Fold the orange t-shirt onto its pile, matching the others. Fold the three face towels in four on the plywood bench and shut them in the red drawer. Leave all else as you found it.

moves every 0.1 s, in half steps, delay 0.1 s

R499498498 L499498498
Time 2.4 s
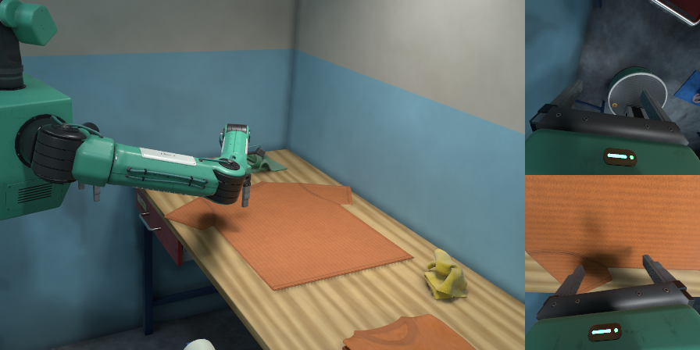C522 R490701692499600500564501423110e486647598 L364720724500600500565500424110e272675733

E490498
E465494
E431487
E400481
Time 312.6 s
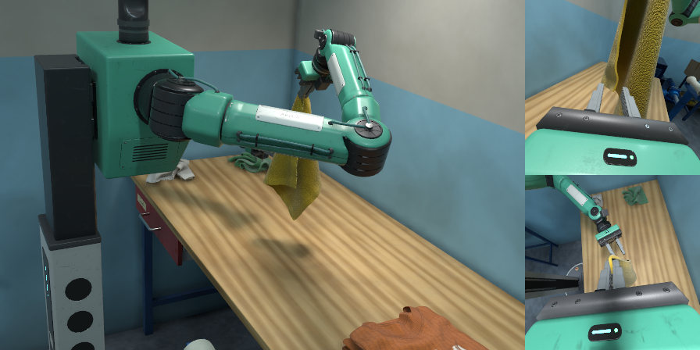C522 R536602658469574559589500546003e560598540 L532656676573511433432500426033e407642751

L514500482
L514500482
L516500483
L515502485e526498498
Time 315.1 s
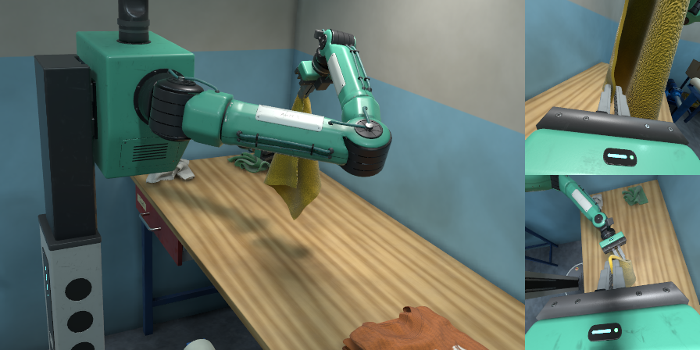C522 R536602658469574559589500546003e560598540 L539657670573510433432501426008e417642750

hold
L498498499
L498498499500500500495
L498498499
hold
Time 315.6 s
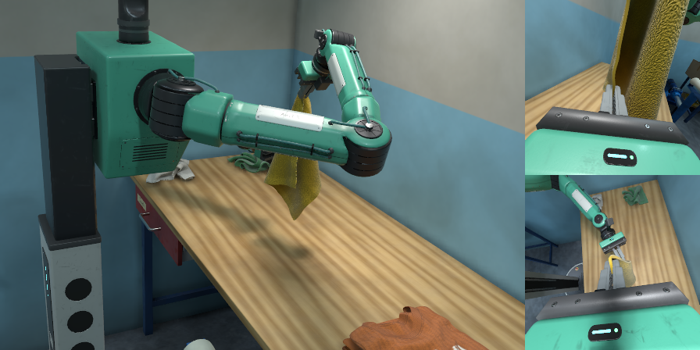C522 R536602658469574559589500546003e560598540 L539657670573510433432500426003e417642750

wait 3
R499498497 L496496500502500501500
R502502488 L485490515510506507500
R505508478 L474484529517510516500
R508510472 L466480539521512520500
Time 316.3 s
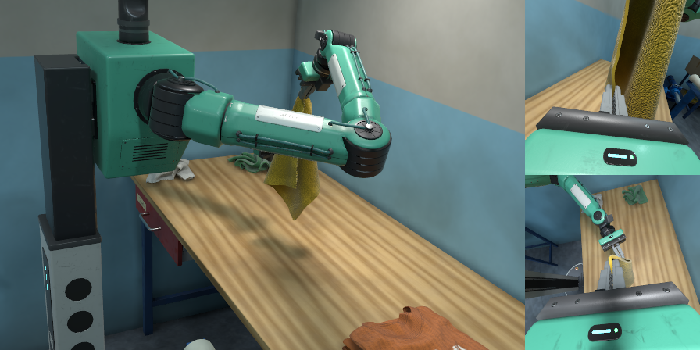C522 R536602656469574559589500546003e560598539 L537656672571516432431501428003e417638752

R508510472 L465480540523512521500e506382544
R508510472 L466480539523514521500e505390534
R509510473 L469478538523514521500e501408523
R509512475502500501500 L473474526525512522500
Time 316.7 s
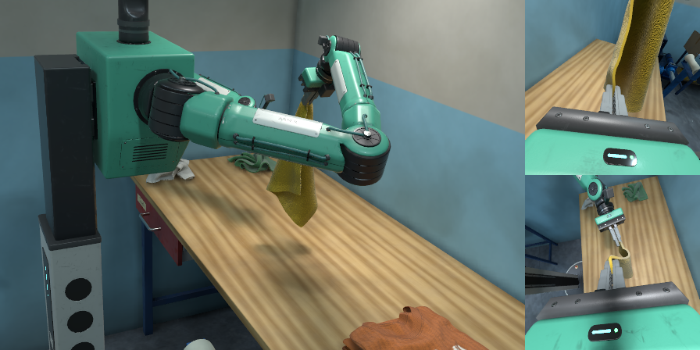C522 R539605651469574559589500546003e559600533 L530652681561537430424501435003e417613762

R506516476 L476470517527510521500
R506520476502500501500 L479468514529508522500
R506518476502500501500e491506470 L479468514529508522500
R506518476502500501500 L479466514530510520500
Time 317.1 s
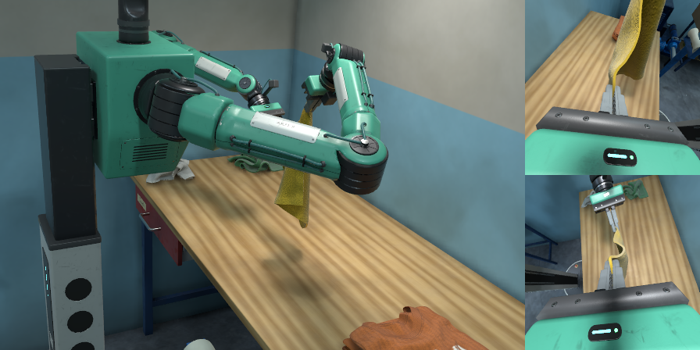C522 R540609646468573560588500547003e557603527 L526646685549559436420501440003e419595765

R506518476502500501500 L479466514530510520500
R505518478 L478468516530508520500e527440492
R507520479502502501500 L479468514528508519500e528444490
R507520479 L483472507528508519500e533450488
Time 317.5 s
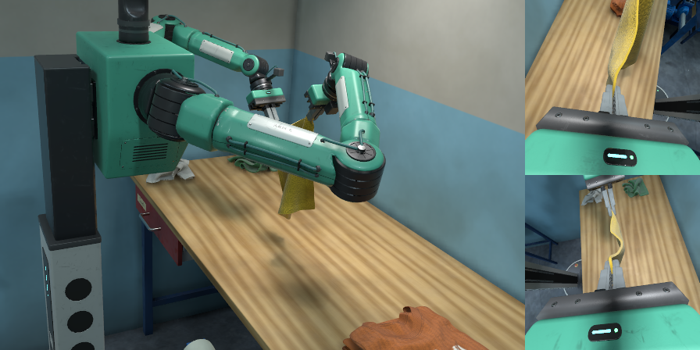C522 R542613641468573561589500546003e554604520 L521639689535578449417501445003e422582764

R504524480502500501500 L487476500529506518500e540452485
R505524482 L490478497527506517500e544450480
R505524482502500501500 L488478498527506517500
R505524482 L488478498527506517500
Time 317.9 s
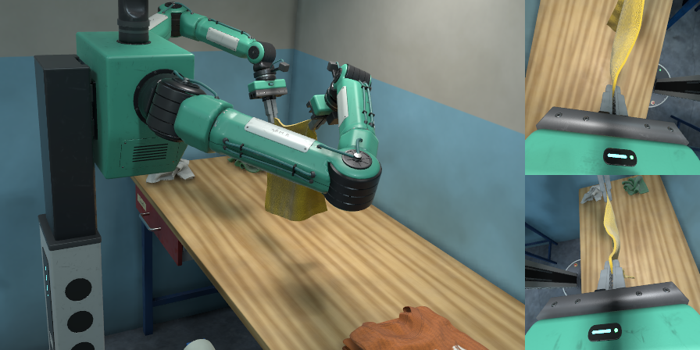C522 R544619637467572562589500546003e552607515 L519634690522591465414501449003e430571761

R503524481 L488478498528506515500
R503524481 L488478498528506515500
R504522484502500501500 L489480499526506516500
R501514489 L492486498515504510500
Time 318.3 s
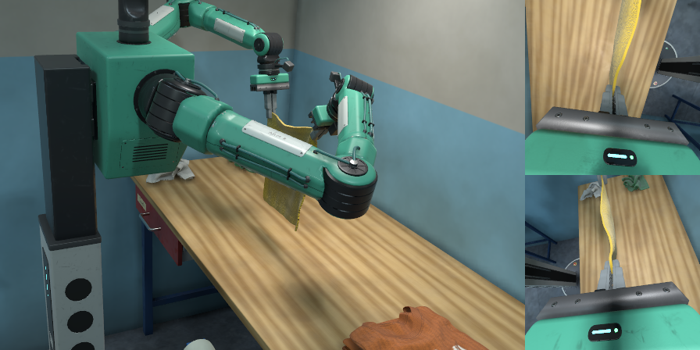C522 R545624634467571562589500546003e549609511 L517629689510598484412501452003e438561756

R500504496 L496494500505502503500
hold
hold
hold
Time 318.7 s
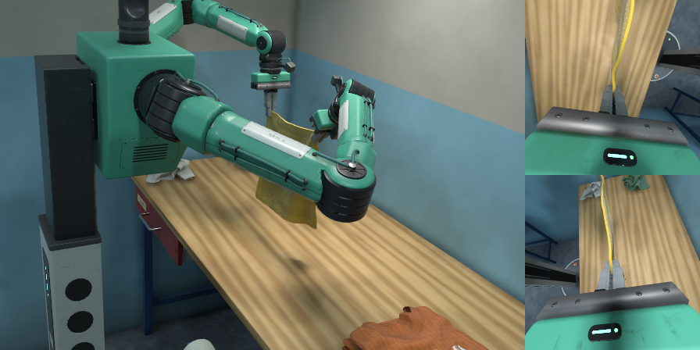C522 R546626633467571563589500546003e548610509 L516628689507599488411500453003e441558753

hold
R497498501 L499498497
hold
hold
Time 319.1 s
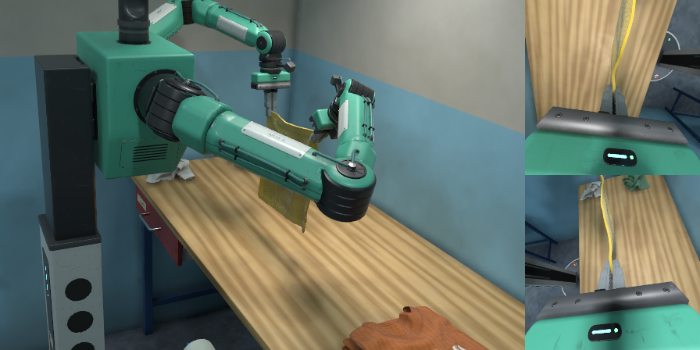C522 R546626633467571563589500546003e548610509 L517628689507599488411500453003e441558754

hold
hold
hold
hold
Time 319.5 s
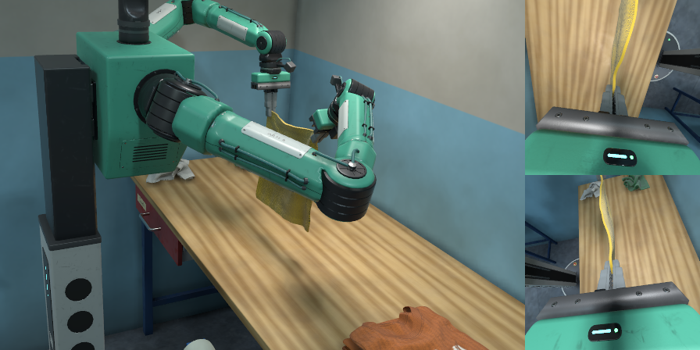C522 R546626633467571563589500546003e548610509 L517628689507599488411500453003e441558753

hold
hold
hold
hold
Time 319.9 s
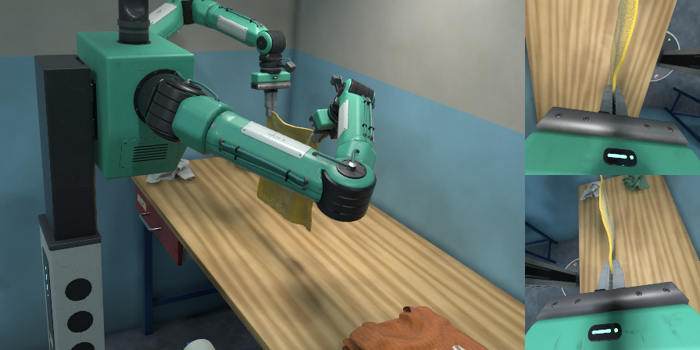C522 R546626633467571563589500546003e548610509 L517628689507599488411500453003e441558753

R477518488 L476516490
R456536477 L455534479e493506505
R445544471 L444540473
R448542470 L445538476
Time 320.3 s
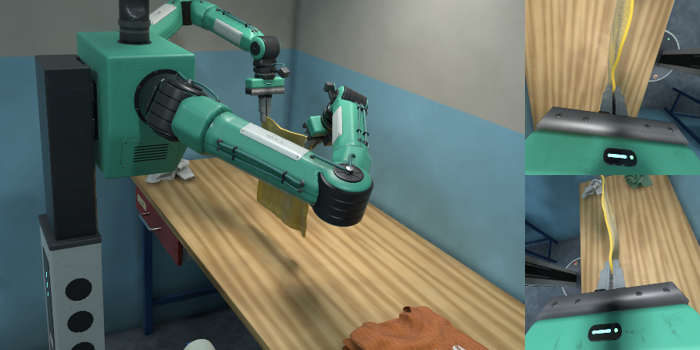C522 R540631630467571563589500546003e546611506 L511633686507599488411501453003e440559754

R449542473 L447540477
R450544474 L449542478
R449544473 L449542478e501512503
R449542473 L448540475
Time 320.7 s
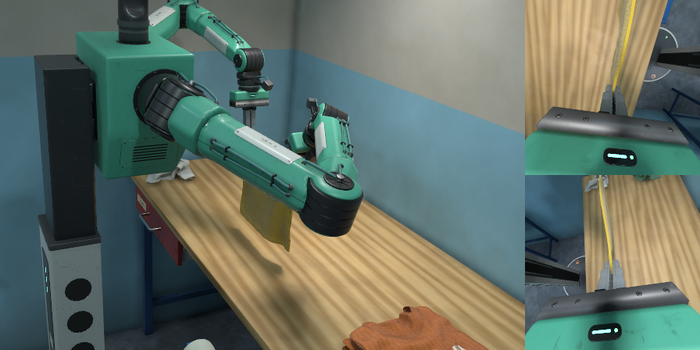C522 R530641624467571563589500546003e541612498 L500642681507599488411501453003e438562756

R450542471 L446538474
R451542472 L451538477
R470536484499500502500 L470534489498500504500
R493528496497500505500 L492528498497500505500
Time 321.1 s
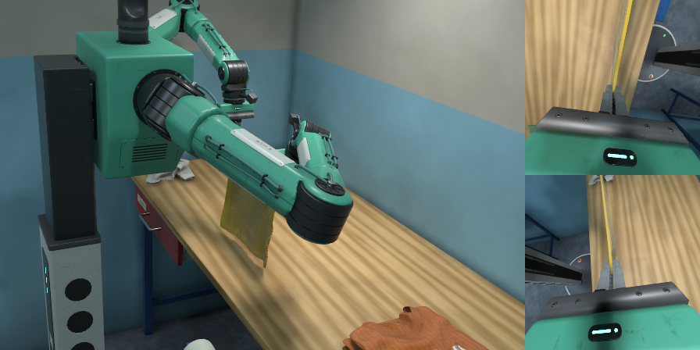C522 R520650618467571563589500546003e535613491 L490651676507599488411500454003e439565757

R504526505497500505500 L504524505497500505500
R507524504497500505500 L504524505497502505500
R504522502497500505500e506506510 L503524504497502505500e513510498
R504522502497500505500 L504524502497500505500
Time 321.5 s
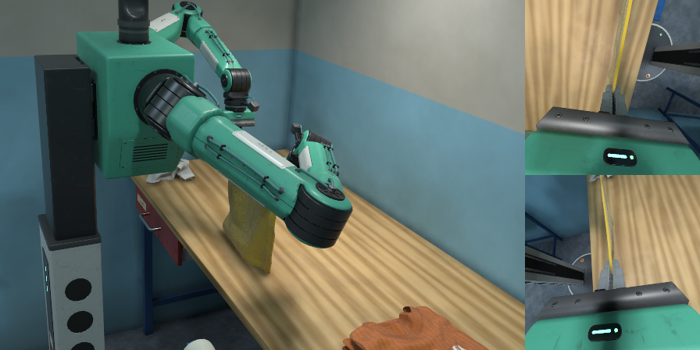C522 R521656619464570561589505546003e535615492 L491657677502599485411495454003e441569757

R511522508496500507500 L514522507496500507500
R525520513494500511500 L525520513494500511500
R532520517493500510500 L531518518494500511500
R531518518494500511500 L532520517494500511500
